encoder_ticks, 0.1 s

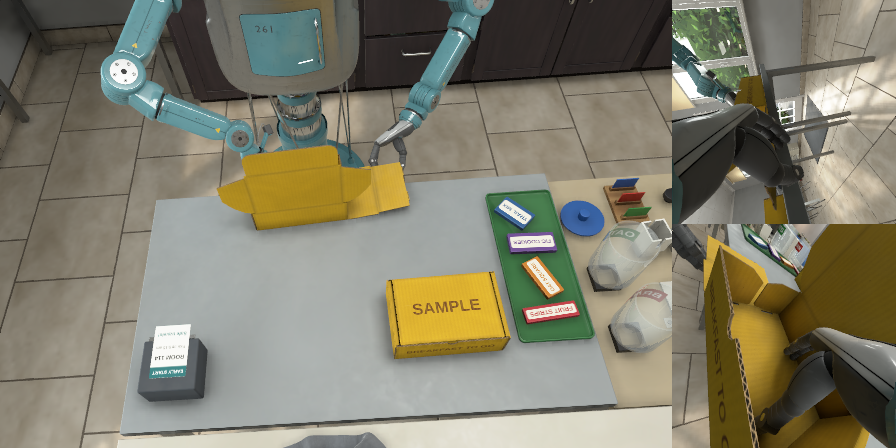R joints 84 25 -117 99 30 -35 65, 466 -23 795, 3 3 -100, 70 72 4, 96, tips 15 -14 122, 21 104 124, 4 105 125. L joints -13 61 -33 110 33 9 -58, 367 255 762, 81 -1 -58, -7 99 -11, 40, tips 15 -19 124, 21 -74 125, 4 -74 125. Torso joints 305. Base. Camera 1277 122 1950, -54 -2 -84, 5 100 -5
3007,2335,720,3176,2393,1654,2782,96,15,-14,122,21,104,124,4,105,125,1897,2737,1674,3302,2418,2147,1386,40,15,-19,124,21,-74,125,4,-74,125,305,0,0,2048

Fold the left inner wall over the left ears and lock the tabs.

2995,2327,711,3154,2398,1666,2777,88,15,-5,123,21,104,124,5,94,128,1902,2779,1669,3326,2442,2203,1436,40,15,-20,124,21,-74,125,4,-73,125,305,0,0,2048
